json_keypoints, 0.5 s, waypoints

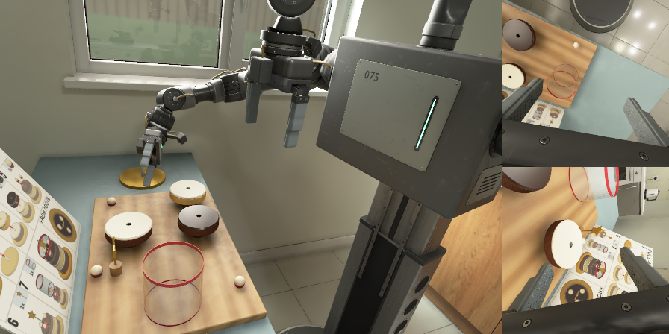R 496 -447 180, 43 77 -47, 16 45 88, 91. L 383 -54 449, 0 0 -100, 0 100 0, 110. Base. Camera 695 352 615, -52 -74 -43, -84 52 12
{"right": {"points": [443.6, -539.2, 235.7, 486.9, -471.5, 130.7, 504.2, -421.9, 228.5]}, "left": {"points": [383.0, -53.7, 569.2, 383.0, 11.4, 449.3, 382.9, -118.6, 449.1]}, "base": [0.0, 0.0, 0.000]}

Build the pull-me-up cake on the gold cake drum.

{"right": {"points": [468.3, -534.4, 188.1, 515.5, -452.1, 96.0, 533.7, -420.3, 200.8]}, "left": {"points": [383.4, -53.0, 569.1, 383.2, 12.1, 449.2, 383.2, -117.9, 449.1]}}
